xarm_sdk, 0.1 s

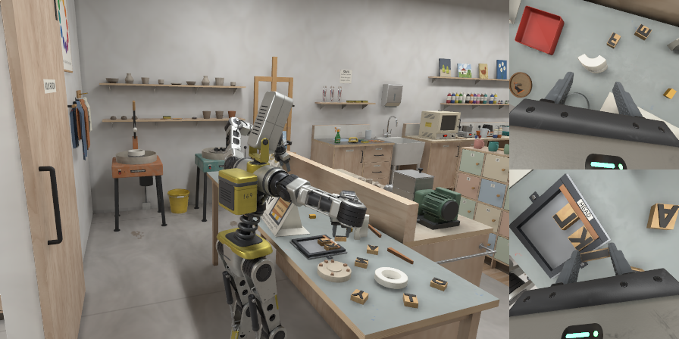R 324 -262 101, 20 28 -94, 81 -58 0, 49. L 532 415 255, 48 19 -86, -5 -97 -25, 70. Base. Camera -835 -1272 745, 54 81 -23, 83 -55 2
right.set_servo_cartesian([324.0, -261.6, 100.9, 179.8, -20.1, 54.6])
right.set_gripper_position(382)
left.set_servo_cartesian([532.3, 415.2, 254.7, -163.8, -26.8, -10.7])
left.set_gripper_position(544)
base.move(0.0, 0.0, 0.0)

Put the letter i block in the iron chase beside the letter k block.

right.set_servo_cartesian([324.3, -228.4, 93.0, 180.6, -23.0, 62.8])
right.set_gripper_position(306)
left.set_servo_cartesian([532.3, 415.2, 254.4, -163.8, -26.8, -10.7])
